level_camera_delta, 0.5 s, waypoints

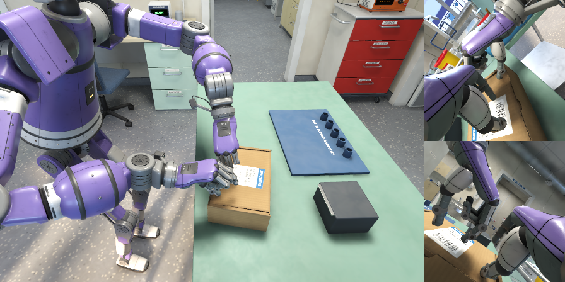R 39 510 417, 70 72 -1, 72 -70 -1, 33, tips 14 9 126, 15 69 125, 7 43 74, -10 40 66. L 42 517 497, 21 98 0, 1 0 100, 24, tips 16 -20 124, 15 -74 125, 7 -44 75, -10 -40 66. Base. Camera 626, 0 65 76, 100 0 0

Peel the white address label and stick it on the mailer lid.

R450436421498486512493t501509499i500505500m500500499r500500500 L501452581483475499502t499501500i500498500m500500500r500500500 B500500500
